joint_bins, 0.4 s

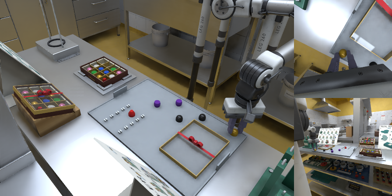R joints -90 101 104 112 85 73 119, 608 273 30, 0 0 -100, 66 -75 0, 24. Torso joints 616. Camera 1209 397 604, -59 -50 -63, -66 75 1

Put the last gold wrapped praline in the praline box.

126 139 113 135 113 137 125 48 128
